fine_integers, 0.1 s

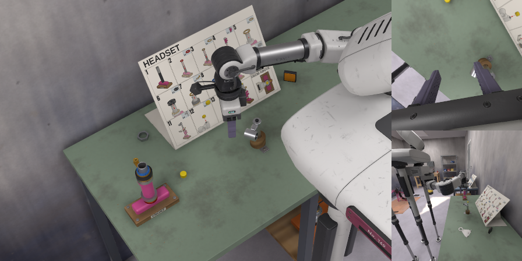R 609 58 205, 0 1 -100, 89 -46 0, 60. Base. Camera -290 649 1398, 59 -31 -75, -56 -83 -9
60939,5834,20481,-26787,-16300,-131,6041,0,0,0

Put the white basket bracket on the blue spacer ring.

59965,15,18830,-24663,-19485,-45,6041,4,2,1
